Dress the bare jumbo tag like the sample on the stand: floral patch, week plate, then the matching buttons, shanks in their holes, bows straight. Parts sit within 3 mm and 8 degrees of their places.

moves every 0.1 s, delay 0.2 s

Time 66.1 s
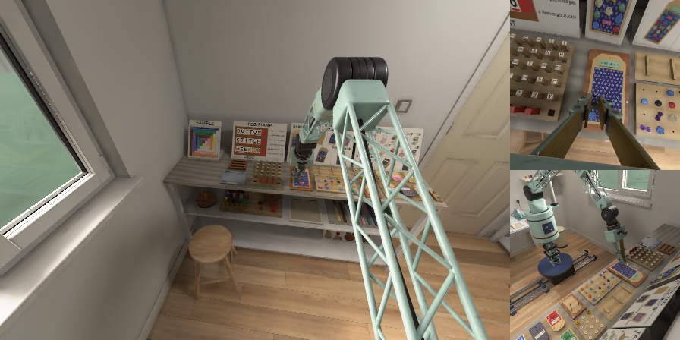C536 R568687496506592538599500485017e560526379

R500504500
R500507500
R500508501
R500505500
R500503500
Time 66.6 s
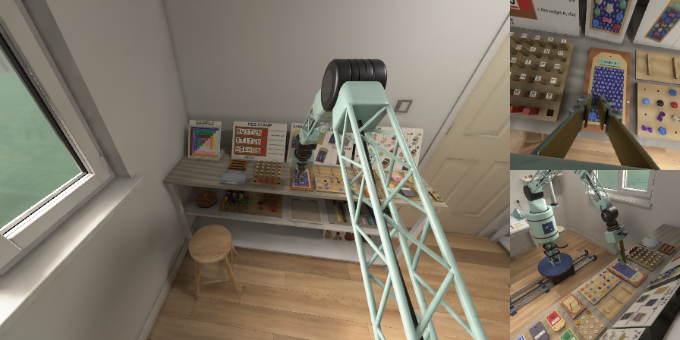C536 R568689496505592538599500485017e560527380

R500503500
R500502500
R500502500
hold
hold
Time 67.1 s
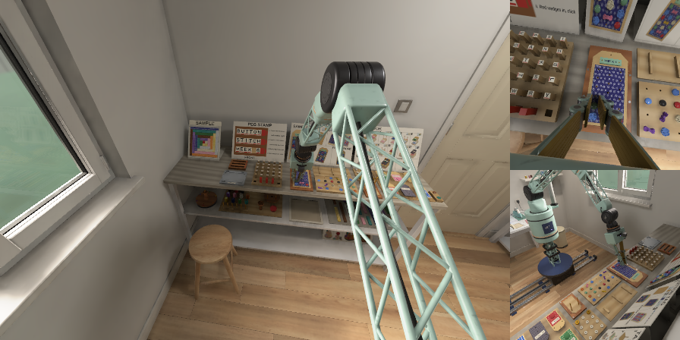C536 R568691496506592538599500485017e560529381

R500500500500500500510
R500500500500500500505
hold
hold
hold
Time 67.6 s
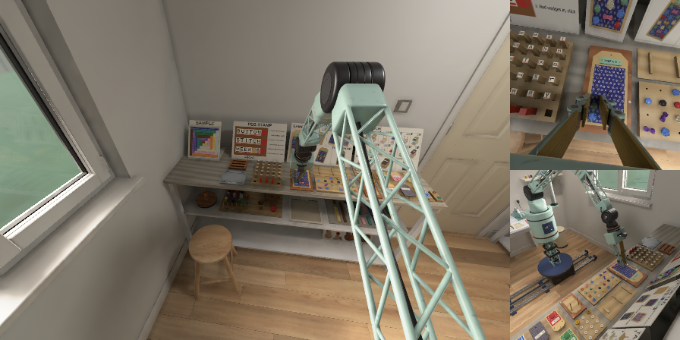C536 R568691496506592538599500485027e560529381

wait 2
R500497500
R500494500
R501492500
R503492501500500500504
R508493501500499500500
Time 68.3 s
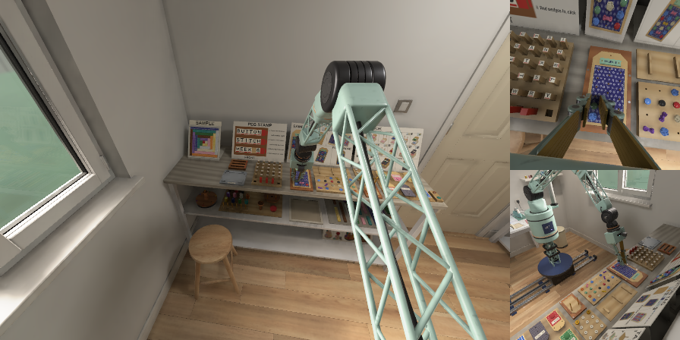C536 R568690496506592538599500485022e560528380

R515494502500498500500
R527497504500498500500
R538499506500497500500
R548500507500496500500
R552499508500496501500
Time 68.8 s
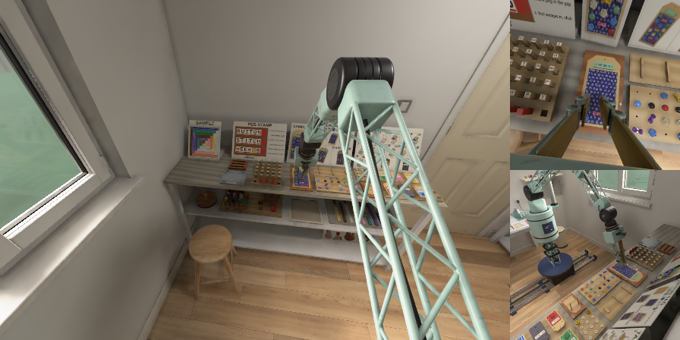C536 R573686497505592539599500487026e565527379

R553499507501497501500
R553500508501497500500
R553500508501497500500
R552501508501497500500
R548501506501497499500
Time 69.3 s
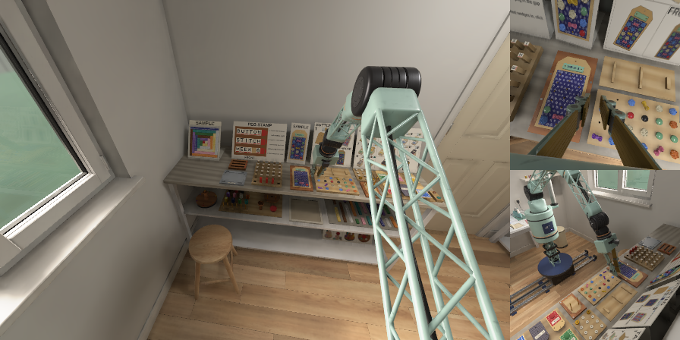C536 R602686501502592538600500494026e583532380

R539503505501497499500
R527504504501498499500
R517503503
R508502502501500499500
hold
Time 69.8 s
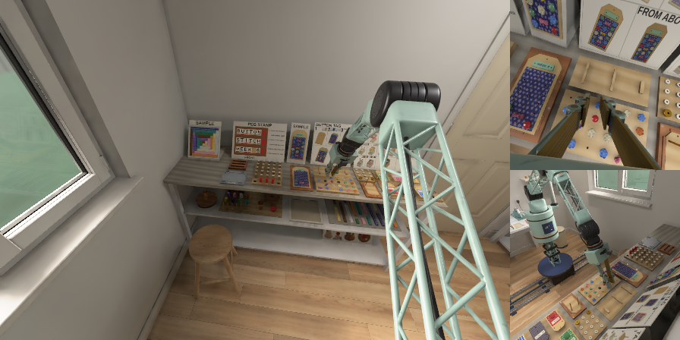C536 R624687504499592538600501500026e597540379

hold
hold
R500505500
R500508500
R500509500
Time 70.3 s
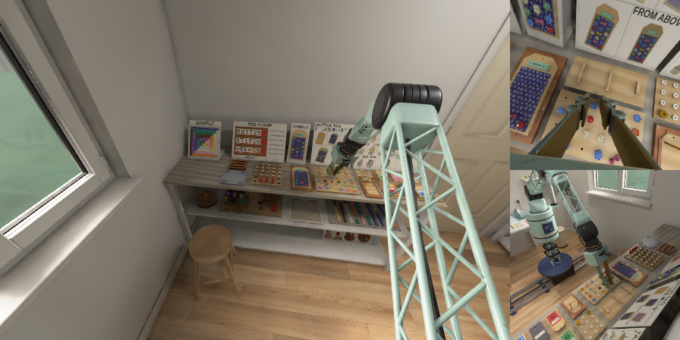C536 R627687504500592539600500500026e599541380

R500506500
R500503500
R500503500
R500501500500500500491
hold
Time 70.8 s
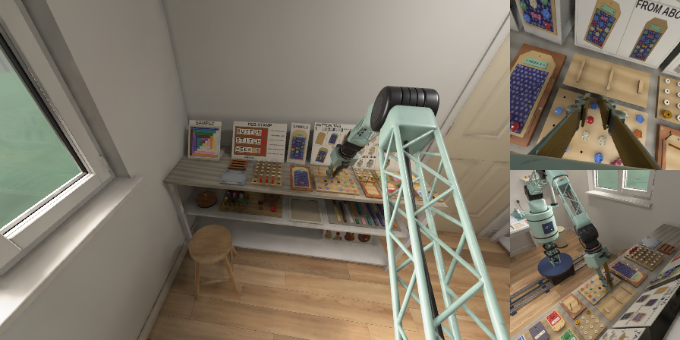C536 R627691504500592539600500500026e599543380

hold
hold
hold
hold
R500497500500500500496
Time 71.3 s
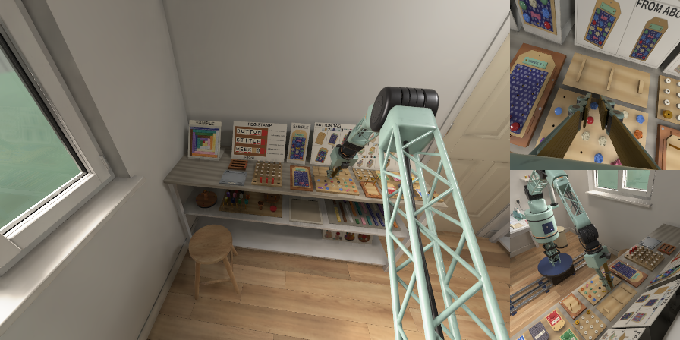C536 R627691504500592539600500500020e599543381

R500493500
R499490499
R497490499
R492491498
R486493497500501500500
R476496494500503500500
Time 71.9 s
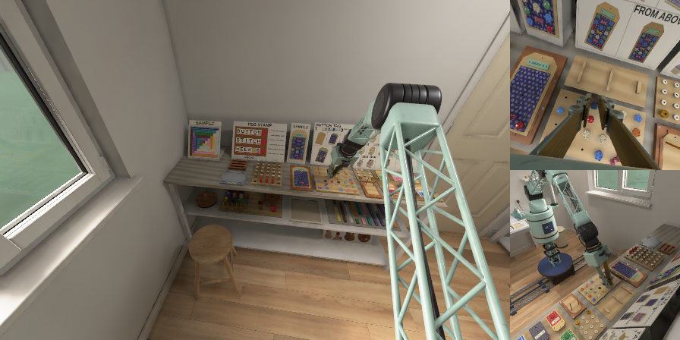C536 R626688504500592539600500500020e598540380

R466497491499504500500
R458498489499504500500
R454500488499504500500
R452500488499504500500
R453500487498504500500
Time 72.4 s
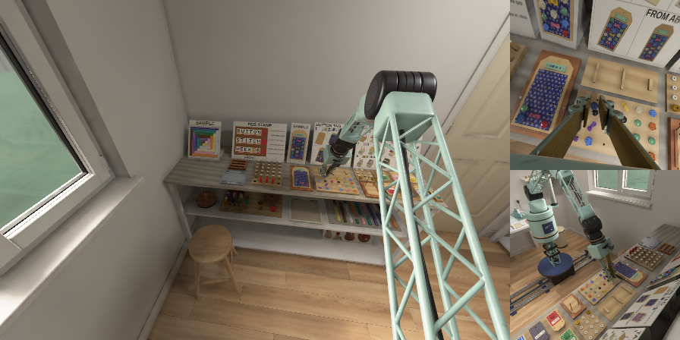C536 R612685500502592540600500495020e589532379

R458500489498504500500
R465501491499503501500
R475502493499503501500
R485502496
R493502499
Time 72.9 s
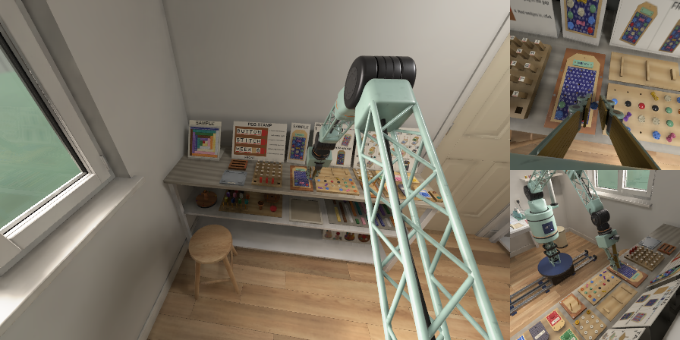C536 R589686494505592539599500488020e573525378

R498502500
R500502500
hold
hold
R500504500
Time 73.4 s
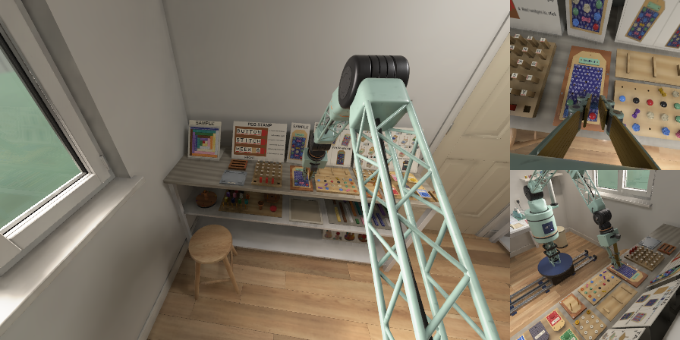C536 R585687493505592538599500486020e571525378

R500507500
R500508501
R500506500
R500504500
R500503500
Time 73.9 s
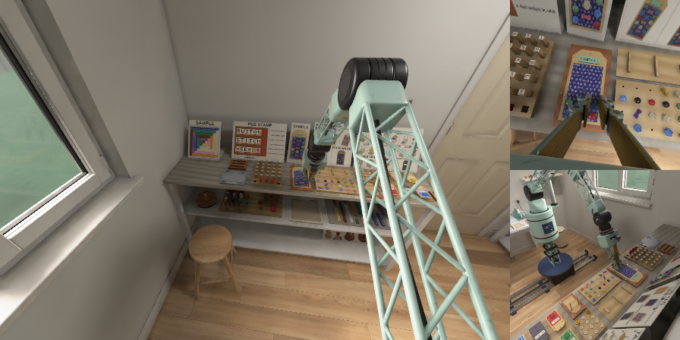C536 R585689493505592538599500486020e571527379

R500502500
R500502500
hold
hold
R500501500500500500510
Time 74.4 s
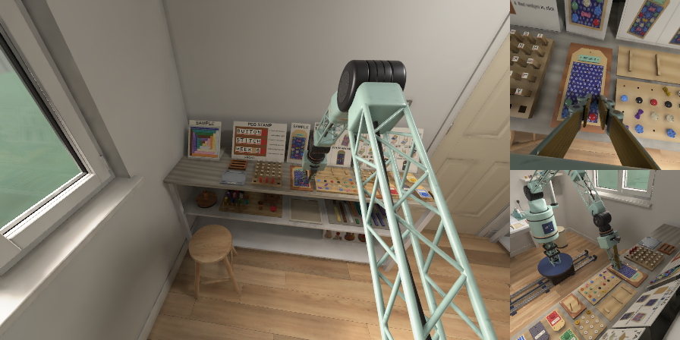C536 R585691493505592538599500486020e571528379

R500501500500500500505
hold
hold
R500498500
R500495500
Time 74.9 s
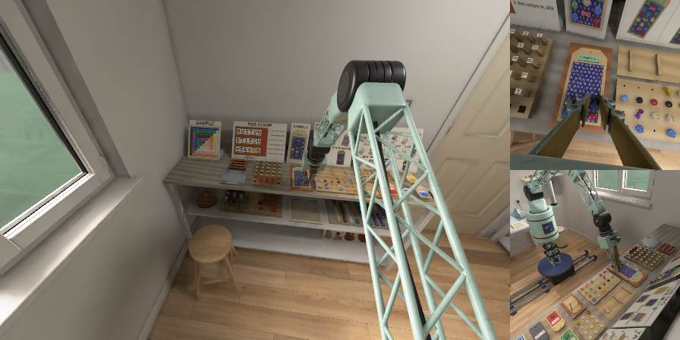C536 R585691493505592538599500486025e571528379

R500492500
R501491499
R505492499500501500500
R510495498500502500500
R518497497500502500500
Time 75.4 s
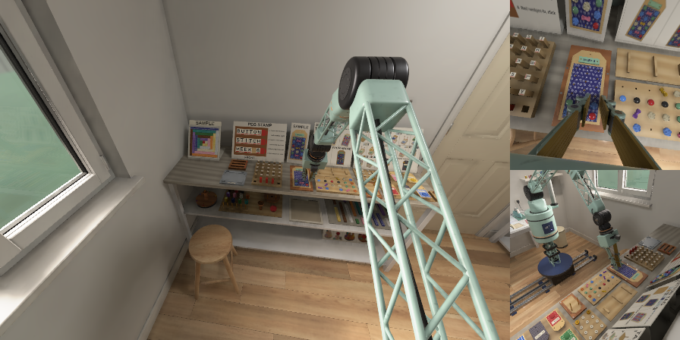C536 R585687493505592539599500486025e571526378

R528498495500503500500
R537498494500504500500
R542499493500504500500
R545500492500504500500
R546500492500504500500
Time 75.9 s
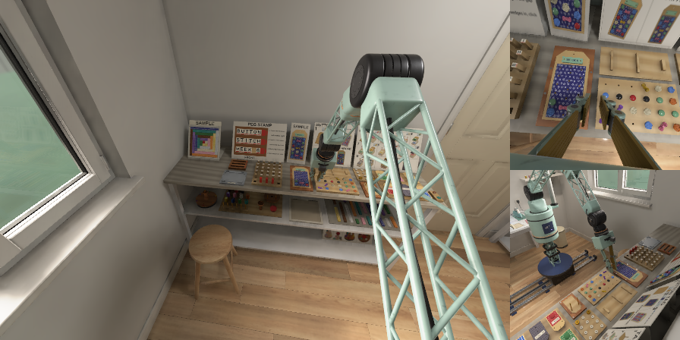C536 R599686491507592538598500480025e577524377

R543501492500504500500
R536502493500504499500
R528503495500504499500
R519504497500503499500
R511504498500502499500
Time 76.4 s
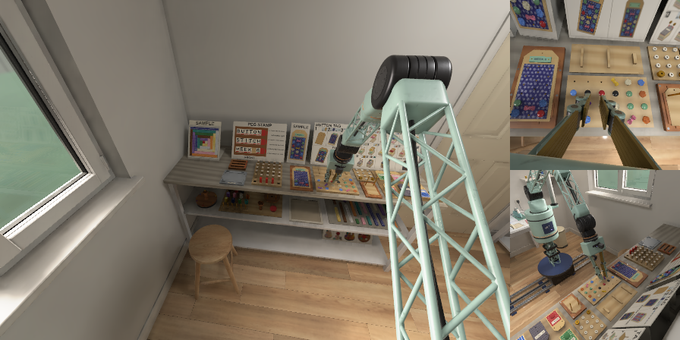C536 R619686487509592538597501474025e590525374

R504502500
hold
hold
hold
R500504500
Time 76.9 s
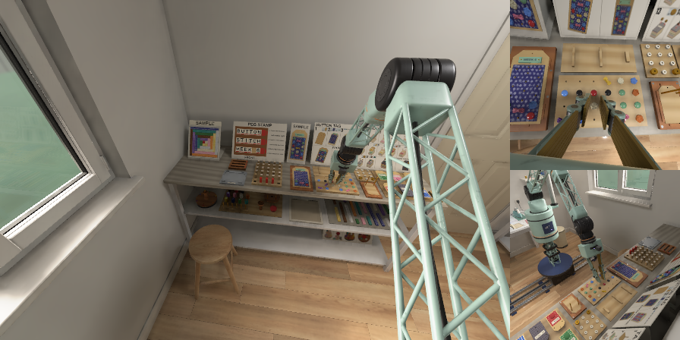C536 R625688486511592538596500471025e593526374

R500507500
R500509500
R500506500
R500504500
hold
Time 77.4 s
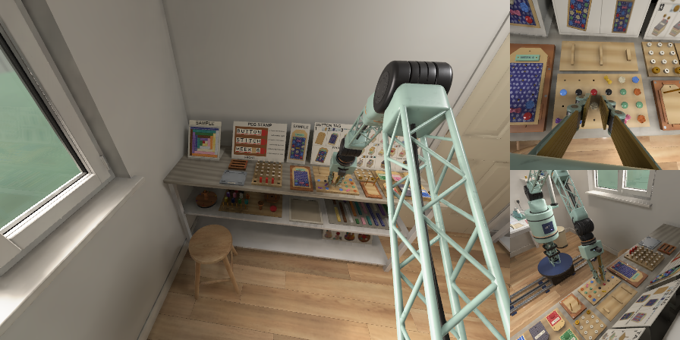C536 R625691486511592538596500471025e593528375

R500501500
R500500500500500500492
hold
hold
hold
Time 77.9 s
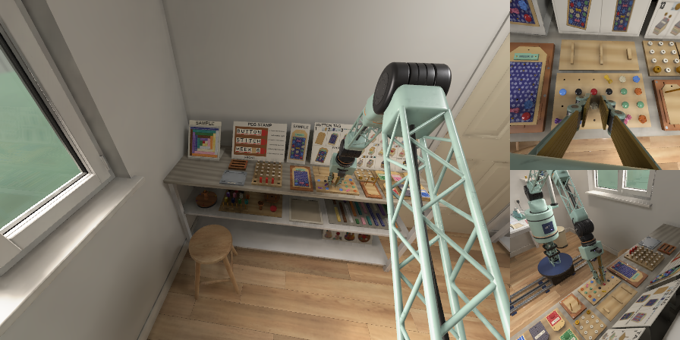C536 R624691486511592538596500471021e593529375

hold
R500500500500500500496
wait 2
R500496500
R500493500
R499490500
R497491501
R493492501
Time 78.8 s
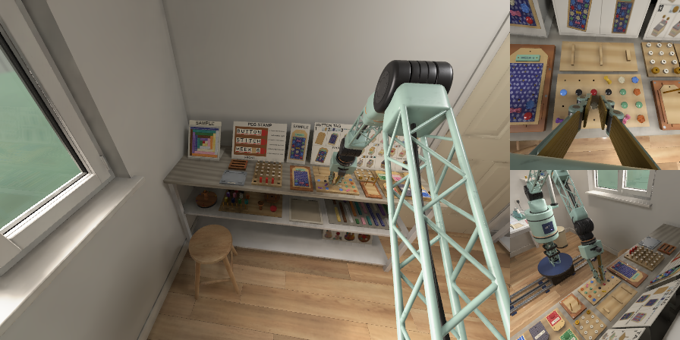C536 R625689486511592538596500471020e593528375

R488493503499499500500
R478496505499497500500
R469497508500497500500
R462499509500497500500
R458499510500497500500
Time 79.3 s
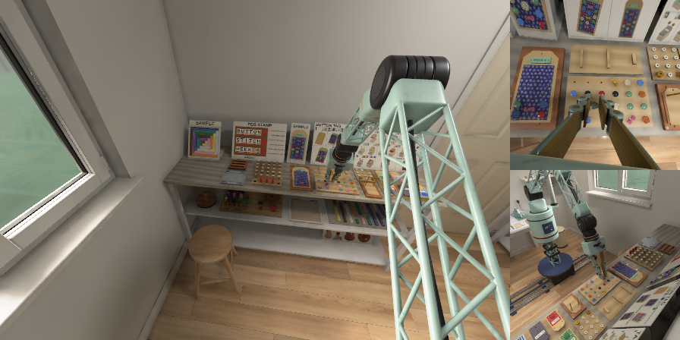C536 R617686488510592537597500474020e590525374

R457500510500496500500
R457500510500496500500
R456500510500496501500
R457501510500496501500
R462501509501496501500
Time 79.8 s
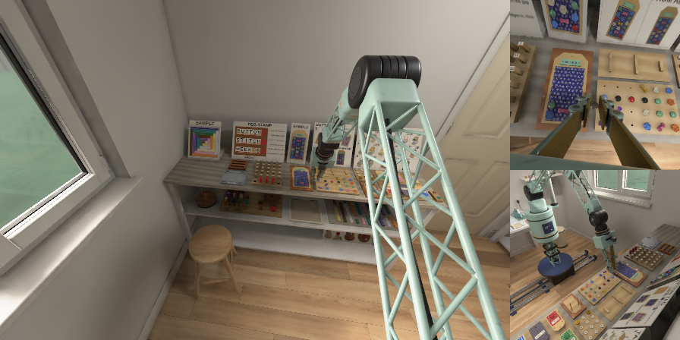C536 R595685493509592538598499480020e577525377

R468501507501497501500
R478501505501497501500
R486502503
R493503502500499501500
hold
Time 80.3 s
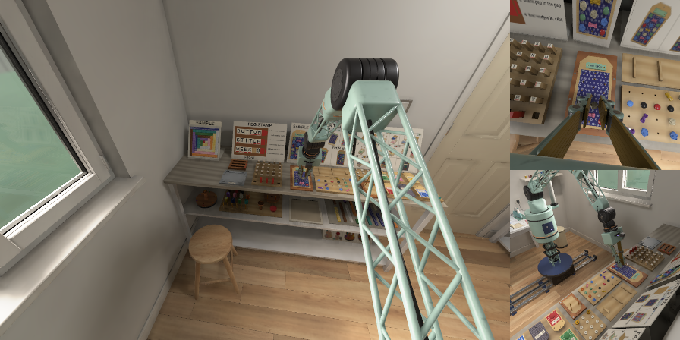C536 R578686497506592539599500485020e567527379

R500501500
hold
hold
hold
R500504500
R500507500
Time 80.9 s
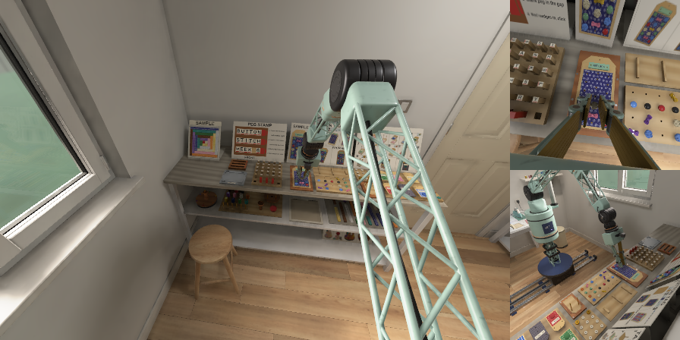C536 R577687497505592539599500486020e566527380

R500508500
R500505500
R500504500
R500504500
R500502500
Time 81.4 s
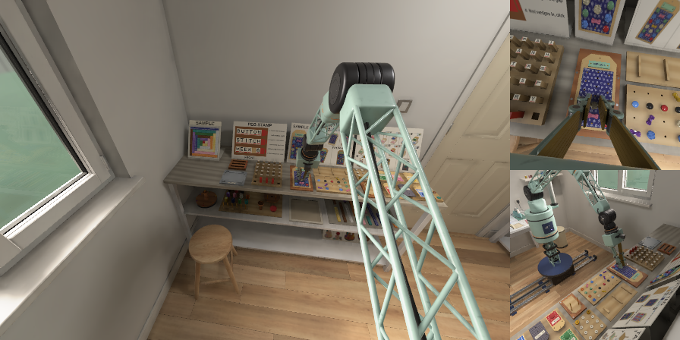C536 R577689498505592539599500486020e566529381

R500502500
hold
hold
R500500500500500500510
R500500500500500500505
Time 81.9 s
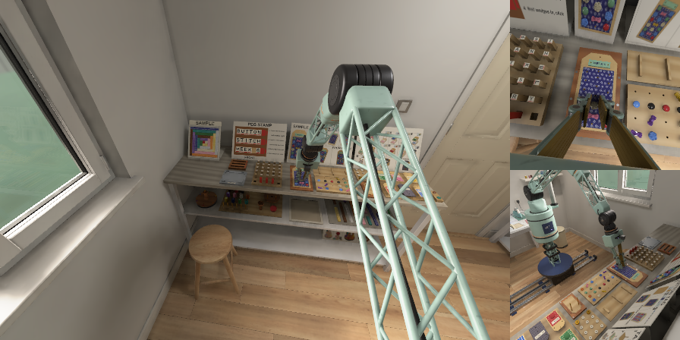C536 R577691498505592539599500486020e566530381

hold
hold
hold
hold
hold
